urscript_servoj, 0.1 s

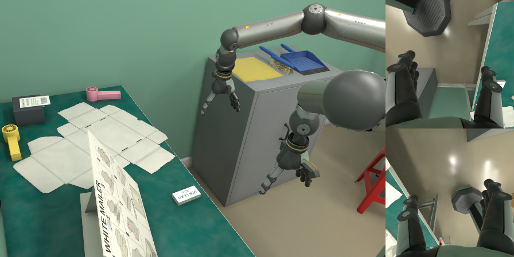R joints 93 28 -124 52 -69 21 -98, 645 -364 962, -6 -5 -100, -82 -56 8, 126, tips 0 -75 145, 23 74 147, 0 74 147, -23 74 147. L joints 98 11 -117 111 -61 2 42, 398 8 965, -6 -4 -100, 83 55 -7, 126, tips 0 76 145, 23 -74 147, 0 -74 147, -23 -74 147. Torso joints 853. Base. Camera 620 759 1622, 9 -82 -57, -97 -19 12
servoj([1.6263, 0.4917, -2.1710, 0.9047, -1.2112, 0.3669, -1.7170]) # right
rq_move(0) # right
set_thumb([0.000, -0.075, 0.145]) # right
set_index([0.023, 0.074, 0.147]) # right
set_middle([0.000, 0.074, 0.147]) # right
set_ring([-0.023, 0.074, 0.147]) # right
servoj([1.7108, 0.1887, -2.0395, 1.9334, -1.0624, 0.0278, 0.7253]) # left
rq_move(0) # left
set_thumb([0.000, 0.076, 0.145]) # left
set_index([0.023, -0.074, 0.147]) # left
set_middle([0.000, -0.074, 0.147]) # left
set_ring([-0.023, -0.074, 0.147]) # left
set_torso([0.853])
set_base([0.000, 0.000, 0.0000])

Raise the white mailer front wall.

servoj([1.6245, 0.4899, -2.1724, 0.8992, -1.2107, 0.3701, -1.7196]) # right
servoj([1.7104, 0.1866, -2.0396, 1.9293, -1.0627, 0.0300, 0.7236]) # left
set_base([0.029, -0.034, 0.0378])
